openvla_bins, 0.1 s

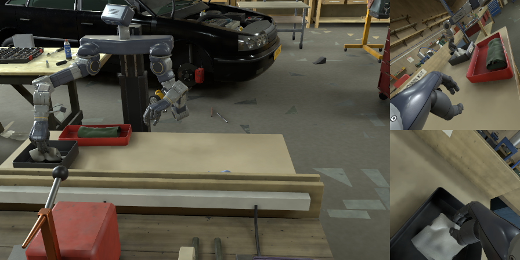R -694 92 1788, 2 82 57, -5 57 -82, 0, tips 15 39 123, 23 55 125, 5 54 126, -10 43 56, -22 42 51. L -231 -37 2002, -27 94 22, 77 7 63, 30, tips 15 -24 125, 24 -69 125, 6 -69 125, -10 -40 66, -21 -39 60. Base. Camera 1744, -1 -90 -43

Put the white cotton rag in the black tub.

128 133 126 126 128 127 0 128 128 128 128 128 128 128 128 128 128 128 128 128 128 128 128 128 128 128 128 128 80 128 128 128 128 128 128 128 128 128 128 128 128 128 128 128 128 128 128
